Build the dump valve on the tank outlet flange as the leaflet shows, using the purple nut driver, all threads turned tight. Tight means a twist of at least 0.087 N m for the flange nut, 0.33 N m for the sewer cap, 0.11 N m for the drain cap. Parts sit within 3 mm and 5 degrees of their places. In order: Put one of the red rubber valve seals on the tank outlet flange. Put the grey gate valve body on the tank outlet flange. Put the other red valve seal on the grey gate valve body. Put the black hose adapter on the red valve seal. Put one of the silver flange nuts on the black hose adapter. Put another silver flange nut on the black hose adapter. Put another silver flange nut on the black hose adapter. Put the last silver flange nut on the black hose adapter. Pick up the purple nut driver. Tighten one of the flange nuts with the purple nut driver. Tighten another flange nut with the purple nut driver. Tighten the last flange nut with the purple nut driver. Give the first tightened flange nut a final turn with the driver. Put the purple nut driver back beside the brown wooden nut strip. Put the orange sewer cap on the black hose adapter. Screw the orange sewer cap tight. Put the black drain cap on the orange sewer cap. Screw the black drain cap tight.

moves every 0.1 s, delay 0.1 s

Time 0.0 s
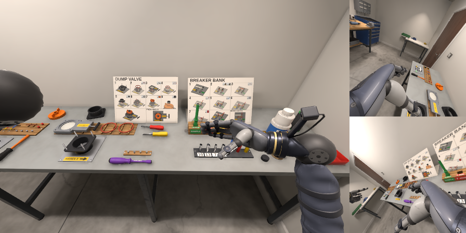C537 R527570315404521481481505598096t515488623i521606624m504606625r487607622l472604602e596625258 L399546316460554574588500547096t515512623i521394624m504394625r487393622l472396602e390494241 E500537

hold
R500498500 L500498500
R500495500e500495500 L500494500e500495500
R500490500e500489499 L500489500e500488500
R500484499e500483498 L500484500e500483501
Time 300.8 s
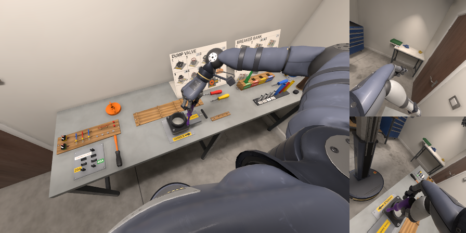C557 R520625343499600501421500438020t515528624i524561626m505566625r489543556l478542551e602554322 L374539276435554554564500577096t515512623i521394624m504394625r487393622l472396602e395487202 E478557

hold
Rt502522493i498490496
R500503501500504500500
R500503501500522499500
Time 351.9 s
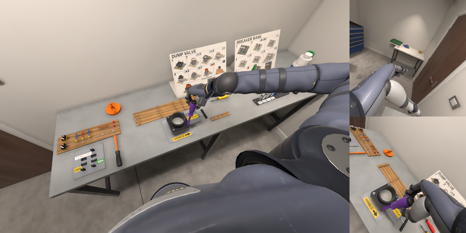C557 R524627348500600499431500573022t515526624i524565626m506561625r490540563l479540557e615555309 L374539276435554554564500577096t515512623i521394624m504394625r487393622l472396602e394487202 E478557

hold
R499500498i499492498r500500497l500500498
R496500495e497497504
R494500493r500501497l500501498
R493500493t502515497l500501498
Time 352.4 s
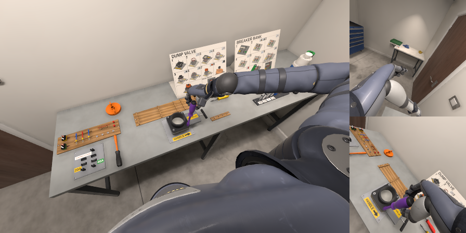C557 R523627347500600499432500573022t515525624i524565625m506560625r490540559l479540554e614554310 L374539276435554554564500577096t515512623i521394624m504394625r487393622l472396602e394487202 E478557

R495500494
R498500497r500501499l500501499
Rt501512497m499496498
Rr499502499
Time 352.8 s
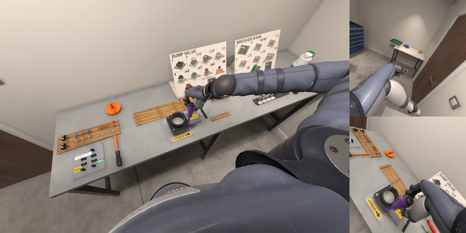C557 R521627344500600500431500573022t515526625i524565626m506560625r490541557l478541552e614554311 L374539276435554554564500577096t515512623i521394624m504394625r487393622l472396602e395487202 E478557

hold
hold
Rt502515496i498490497m500495498
Rt502516496
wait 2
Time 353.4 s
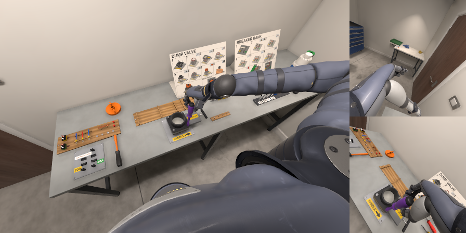C557 R521627344500600499431500573022t515526624i524565626m506560624r490543556l478542551e613554311 L374539276435554554564500577096t515512623i521394624m504394625r487393622l472396602e394487202 E478557

Rt502519494i498488496m500493497
Rt502520494
hold
hold
R499500500500504500500
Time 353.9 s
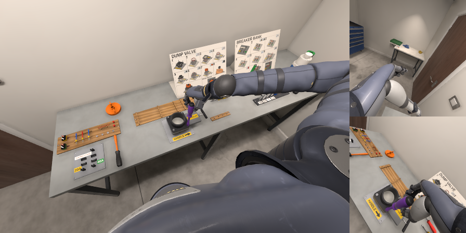C557 R521627344500600500431500573021t515526624i524565625m506560624r490543556l478542551e613554311 L374539276435554554564500577096t515512623i521394624m504394625r487393622l472396602e394487202 E478557

R498500501499511499500
R498500502499517499500
R499500501499519500500
R500500500500515500500t503521494i498487497m500492497
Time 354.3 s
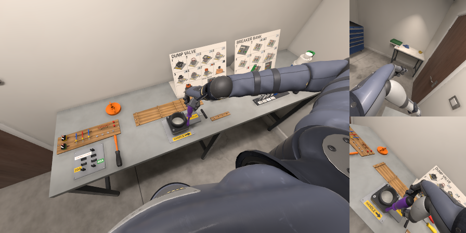C557 R520627345500600498445502584021t513526624i524565625m506561624r490543556l478542551e611555313 L374539276435554554564500577096t515512623i521394624m504394625r487393622l472396602e394487202 E478557

Rt506524493i498486496m500490496
R500500500500502500500t507526491i498485495m500488495
R501500500t508527491
Rt508526491
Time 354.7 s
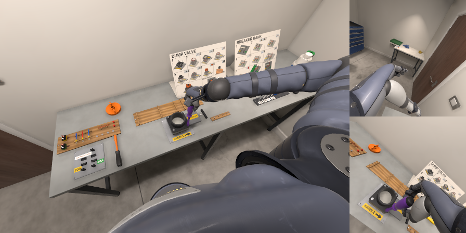C557 R520627345500600498454501589021t511527624i525564626m506561625r490543556l478542551e610556315 L374539276435554554564500577096t515512623i521394624m504394625r487393622l472396602e394487202 E478557

R500500500500498500500t508525492m499489495
R499499500500493500500
R500498500500490499500t509523493i497487496m499490496
R500496500500489500500m500491496
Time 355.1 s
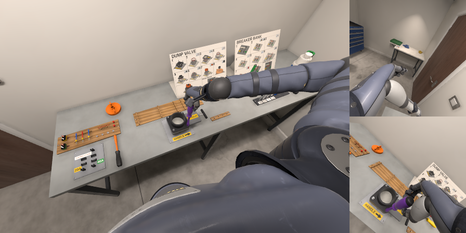C557 R521627345500600498448502585021t513526624i525564626m506560624r490543556l478542551e611556314 L374539276435554554564500577096t515512623i521394624m504394625r487393622l472396602e395487202 E478557

R500494500500490500500t507522493
R499492500500490500500m500493497
R498486500500492500500t503521494
R499480499500496500500i497487496
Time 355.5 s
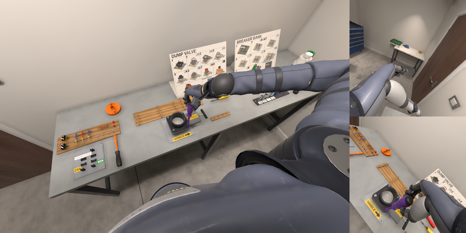C558 R520626345501600498437502577021t517526624i524565626m506559624r490543556l478542551e612554312 L374538276435554554564500577096t515512623i521394624m504394625r487393622l472396602e394487202 E478557

R497477499500491500500t501520494m500495498
R492474503499477500500t500520494
R480478509499467500500e490488512 Le499500500
R465489516500464500500t500521493i498485495m500494497e473489528
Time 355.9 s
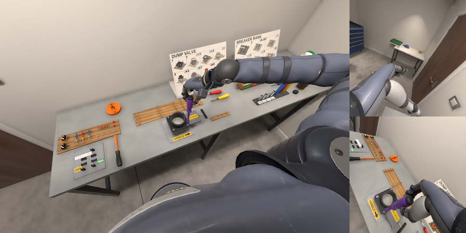C557 R518615346502600498420502559021t518526624i523565626m506559624r490543556l478542551e613551311 L374539276435554554564500577096t515512623i521394624m504394625r487393622l472396602e394487203 E478557

R455497520500463500500
R451500520500463500500
R454503517500463501500t500523493
R463508513500463501500m500493497
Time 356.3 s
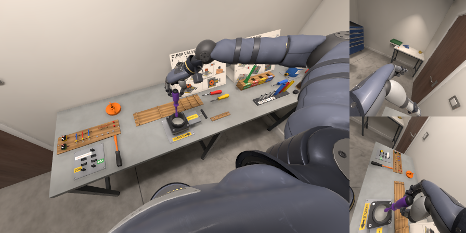C557 R502614353503600499401503516020t517527624i523565626m506559624r490543556l478542551e598549325 L374539276435554554564500577096t515512623i521394624m504394625r487393622l472396602e394487202 E478557

R476513508500463501500i498484495
R490516502500463501500t500523493
R498513499500471501500i498485495e477512508
R501506499501486501500e491504503
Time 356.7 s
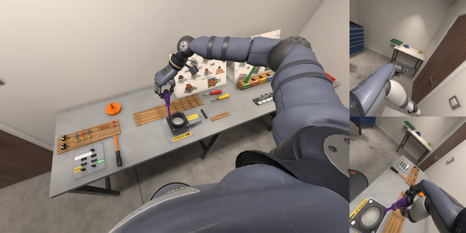C557 R491620357502600500409502457020t516527624i524565626m506559624r490543556l478542551e580556335 L374539276435554554564500577096t515512623i521394624m504394625r487393622l472396602e394487202 E478557

Rt500522493m500493497e498500501
R501500499
hold
hold
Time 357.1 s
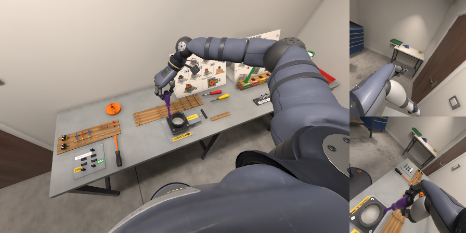C557 R491620357501600501413501451020t515527624i524565626m506559625r490543556l478542551e578557336 L374539276435554554564500577096t515512623i521394624m504394625r487393622l472396602e394487203 E478557

hold
R500502501500500502500t500521494i498486495
R500503502500500504500
R500505501
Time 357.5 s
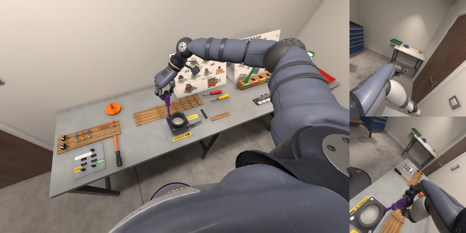C557 R491621357500600501413501452020t515527624i524565626m506559625r490543556l478542551e578558335 L374539276435554554564500577096t515512623i521394624m504394625r487393622l472396602e394487202 E478557

R500505500
R499505500
R499505500
R500506500t503522493m500494497
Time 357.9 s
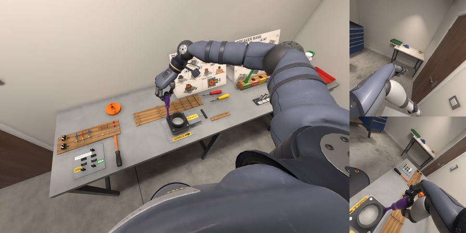C557 R490623358498600501413498452020t514526624i525564625m506559625r490543556l478542551e578559335 L374539276435554554564500577096t515512623i521394624m504394625r487393622l472396602e394487202 E478557

R500505500
R500503499
Rt503523493m500492497
R501501500t503524492i497485495m500492496
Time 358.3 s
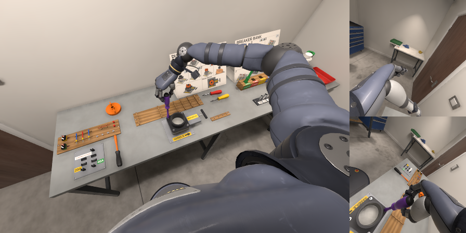C557 R490625357498600501413498452020t514527624i525565626m506560624r490543556l478542551e578560335 L374539276435554554564500577096t515512623i521394624m504394625r487393622l472396602e394487203 E478557

hold
hold
R501502501
R501503501500503500500
R501503500500518500500
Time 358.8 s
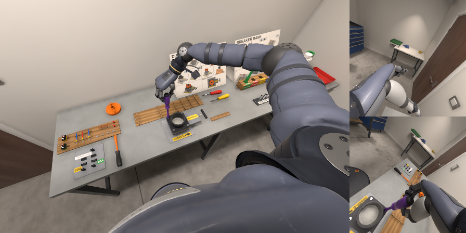C557 R490625358498600501413498452020t515527624i525565626m506560624r490543556l478542551e578561335 L374539276435554554564500577096t515512623i521394624m504394625r487393622l472396602e394487203 E478557

R501503500500534499500e520484494
R502504500500539500500
R503503500500534500500t503525492i497484495m499491497e514481495
R502503499500530500500
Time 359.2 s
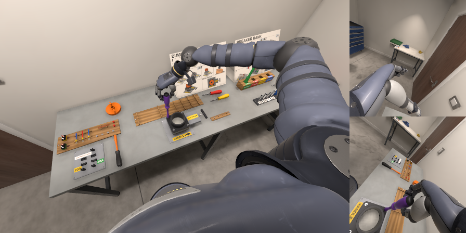C557 R490625358499600502402499482020t515527624i525565626m506560624r490543556l478542551e585555333 L374539276435554554564500577096t515512623i521394624m504394625r487393622l472396602e394487203 E478557

R501504500500529500500
R501504500499530500500t503524493m500492497e506500497 Le500500500
R502504499499531500500e505510498 Le500500500
R502504499500532500500t503522493i497485495m500493497
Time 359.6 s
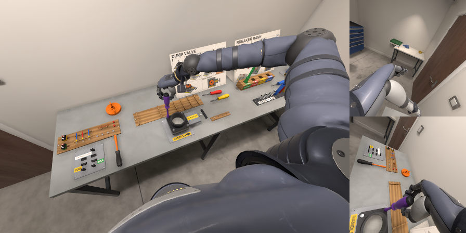C557 R491625358499600502405499532020t515527624i525565626m506559624r490543556l478542551e588551332 L374539276435554554564500577096t515512623i521394624m504394625r487393622l472396602e394487203 E478557

R502504500500536500500
R502504500500542500500
R501504500500548500500e476516509
R500504500500552499500e464515513
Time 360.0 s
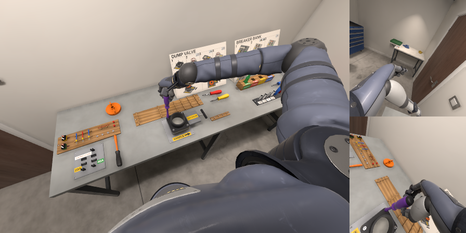C557 R491625358500600502428499569020t515527624i524565626m506559624r490543556l478542551e586557332 L374539276435554554564500577096t515512623i521394624m504394625r487393622l472396602e394487203 E478557

R500504499500555499500e455515514
R500504498500555499500e450516512
R500504498500555499500e449516509
R501504498500555499500e449511506
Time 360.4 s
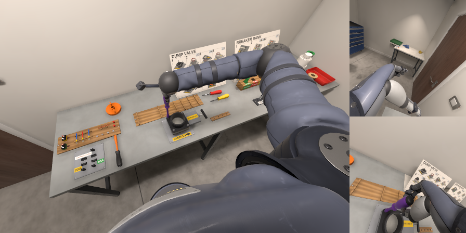C557 R492625358501600501496499600020t515527624i524565626m506559624r490543556l478542551e570563338 L374539276435554554564500577096t515512623i521394624m504394625r487393622l472396602e394487203 E478557

R500504497500555499500e449493506
R500504498500555499500e453488504
R499502499500550499500e464499500
R499499499499530499500
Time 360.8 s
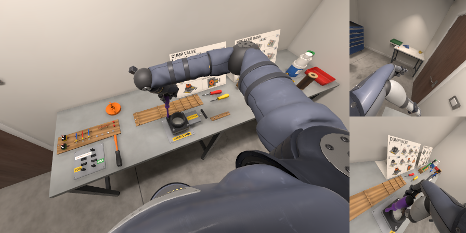C557 R492625357501600501576499565020t515527624i524565626m506559624r490543556l478542551e550561340 L374538276435554554564500577096t515512623i521394624m504394625r487393622l472396602e394487203 E478557

R500497500499505499500
R502497501500476500500
R503497501500456500500e527481503
R502498500500448500500
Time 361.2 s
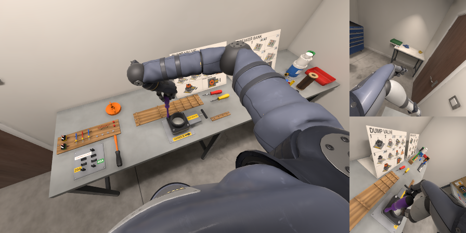C558 R492624356502600500582499557020t515527624i524565626m506559624r490543556l478542551e548561339 L374539276435554554564500577096t515512623i521394624m504394625r487393622l472396602e395487202 E478557

R501498500500446500500
R500499501500446500500e546483496
R500500502500446500500
R500500502500446501500e548488489
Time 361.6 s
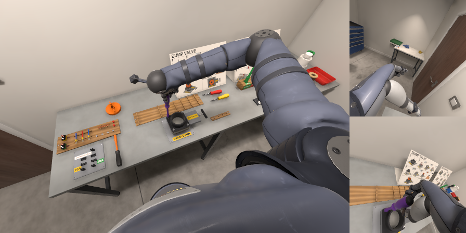C557 R492624357502600501528499596020t515527624i524565626m506559624r490543556l478542551e564553340 L374538276435554554564500577096t515512623i521394624m504394625r487393622l472396602e394487202 E478557

R500499501500446501500
R499498501500448501500
R499500500499451501500e526486489
R499499502500460501500
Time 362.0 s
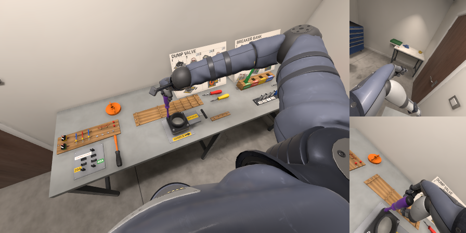C557 R492624357502600502443499582020t515527624i524565626m506559624r490543556l478542551e582549334 L374538276435554554564500577096t515512623i521394624m504394625r487393622l472396602e394487202 E478557

R498498502500469501500
R498499501499474501500
R499499501499475501500
R500499501500476500500
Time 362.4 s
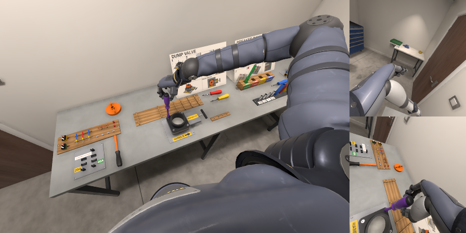C557 R491625357500600502412499548020t515527624i524565626m506559624r490543556l478542551e585543332 L374539276435554554564500577096t515512623i521394624m504394625r487393622l472396602e394487202 E478557

R499499501501476500500e500512501
R499500500500476500500e505527500
R500501500500476500500e505531500
R500500500500473501500e500531500
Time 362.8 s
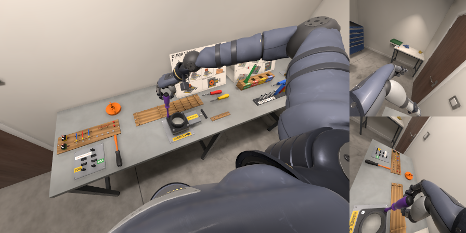C557 R491624358499600502401499510020t515527624i524565626m506559624r490543556l478542551e585546333 L374539276435554554564500577096t515512623i521394624m504394625r487393622l472396602e394487203 E478557

R499499499500464500500e489537503
R498499499500458500500
R499503499500469501500
R499506500
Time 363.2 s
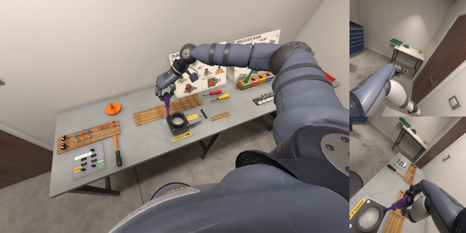C557 R490624358498600501408499462020t515527624i524565626m506559624r490543556l478542551e580560334 L374539276435554554564500577096t515512623i521394624m504394625r487393622l472396602e394487202 E478557

R500505499
R501503499500500499500
hold
hold
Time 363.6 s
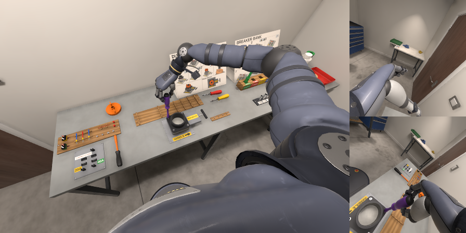C557 R490625358497600501413498451020t515527624i524565626m506559624r490543556l478542551e578562335 L374539276435554554564500577096t515512623i521394624m504394625r487393622l472396602e394487203 E478557

R500504501500518500500
R501504501500536499500t501522493i497484495m500494498e523485493
R503504500500540499500e522480493
R504504499500535500500e514483495
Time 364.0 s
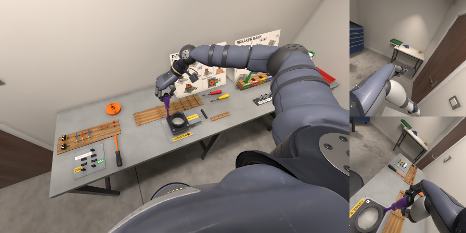C557 R490625358498600501406498467020t515527624i524565626m506559624r490543556l478542551e583559333 L374539276435554554564500577096t515512623i521394624m504394625r487393622l472396602e395487202 E478557

R503504499500531500500e510486496
R501504500500529500500e506485498
R501504500500529500500e502488500
R501504499500529500500e502497500
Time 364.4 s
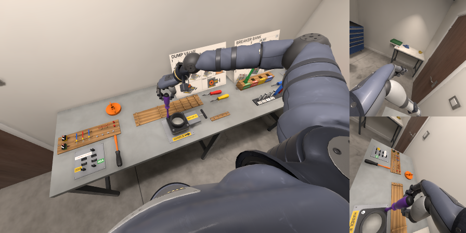C557 R491625358499600502402499521020t514527624i524565626m506560625r490543556l478542551e587552332 L374539276435554554564500577096t515512623i521394624m504394625r487393622l472396602e394487203 E478557

R502504499500529500500e501506500 Le501502498
R502504499500531500500e498512501 Le501500499
R502504499500538500500e490514504
R501504499500545500500
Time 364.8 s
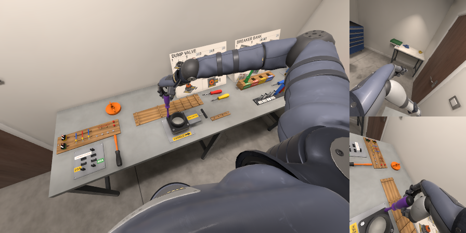C557 R492624358500600502416499555020t514527624i524565626m506560625r490543556l478542551e587552332 L374538276435554554564500577096t515512623i521394624m504394625r487393622l472396602e395487202 E478557

R500504499500550500500
R499504498500553500500e460516513
R499504497501555500500t503521493e453515513
R500504497501555500500e450516510
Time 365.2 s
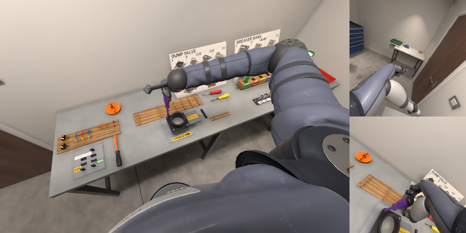C557 R492625358501600501478499597020t514527624i524565626m506560625r490543556l478542551e576559336 L374538276435554554564500577096t515512623i521394624m504394625r487393622l472396602e394487203 E478557

R500504498500555499500e449518506
R499504498500555499500t504523493i498483494m500493497e450505505
R499504498500555500500e452491504
R499504499500554500500e459496501
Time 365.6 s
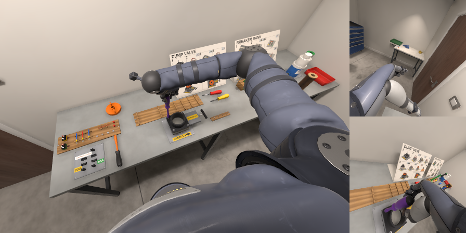C557 R492626357502600500555499584020t514527624i524565626m506559624r490543556l478542551e556564340 L374539276435554554564500577096t515512623i521394624m504394625r487393622l472396602e394487203 E478557

R499501499500539499500
R500497500500516499500
R501497502501487500500
R501497502501462501500
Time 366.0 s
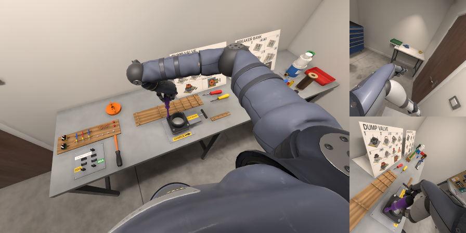C557 R492625356503600498590498544020t515527624i525564625m506559624r490543556l478542551e546563339 L374539276435554554564500577096t515512623i521394624m504394625r487393622l472396602e395487202 E478557

R502498501501449501500e531481502
R502498500500446500500
R501499501500446500500e541483497
R500500502500446500500
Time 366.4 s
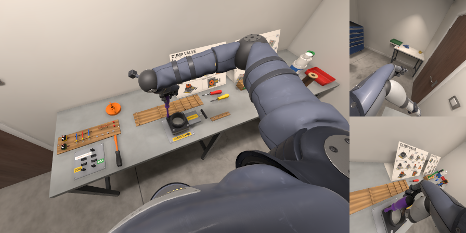C557 R492625357502600500544499590020t515527624i525564625m506559624r490543556l478542551e557556340 L374539276435554554564500577096t515512623i521394624m504394625r487393622l472396602e394487203 E478557

R499500502500446501500e548485491
R499499502500446501500
R499498501500447501500
R500499500500449501500e532487488 Le500499500
